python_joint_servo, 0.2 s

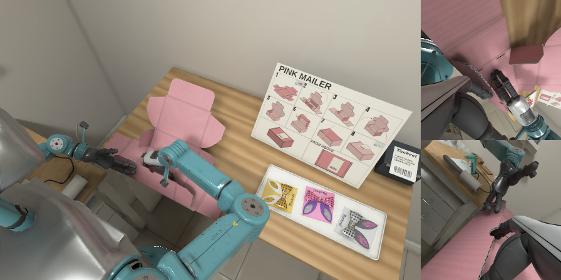R joints 71 21 -85 100 72 -51 -15, 405 56 15, 2 3 -100, 0 100 3, 96, tips 15 -13 122, 21 106 124, 4 107 125. L joints -11 48 -4 128 100 -52 115, 352 136 108, 23 -94 26, -6 25 97, 96, tips 15 12 123, 21 -97 127, 4 -107 125. Torso joints 262. Base. Camera 141 -369 873, 46 31 -83, 49 -87 -6
right.servo_j([1.241, 0.366, -1.488, 1.748, 1.248, -0.891, -0.260])
right.gripper.move(0.096)
right.move_thumb(0.015, -0.013, 0.122)
right.move_index(0.021, 0.106, 0.124)
right.move_middle(0.004, 0.107, 0.125)
left.servo_j([-0.190, 0.837, -0.072, 2.233, 1.751, -0.915, 2.000])
left.gripper.move(0.096)
left.move_thumb(0.015, 0.012, 0.123)
left.move_index(0.021, -0.097, 0.127)
left.move_middle(0.004, -0.107, 0.125)
torso.move(0.262)
base.move(0.000, 0.000, 0.000)

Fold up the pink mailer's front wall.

right.servo_j([1.230, 0.356, -1.502, 1.724, 1.245, -0.889, -0.271])
right.gripper.move(0.089)
right.move_thumb(0.015, -0.007, 0.123)
right.move_index(0.021, 0.105, 0.124)
right.move_middle(0.004, 0.107, 0.126)
left.servo_j([-0.132, 0.834, -0.110, 2.202, 1.719, -0.917, 2.023])
left.move_index(0.024, -0.105, 0.125)
left.move_middle(0.004, -0.106, 0.125)
